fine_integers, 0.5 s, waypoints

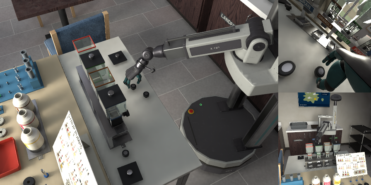R 664 -103 48, 0 1 -100, 96 29 0, 51, tips 15 15 122, 24 81 123, 6 80 122, -8 31 78, -18 32 70. Base. Camera 777 912 1322, -9 -59 -80, -99 16 -1
66431,-10264,4849,-18689,-25171,-38,5072,1498,1461,12163,2384,8061,12295,594,8006,12249,-839,3140,7837,-1781,3228,7007,0,0,0

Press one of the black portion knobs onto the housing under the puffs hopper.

66539,-10255,2840,-18702,-25207,54,3944,1541,2404,12087,2346,7340,12248,654,7335,12199,-840,3140,7687,-1740,3224,6980,-3,11,0
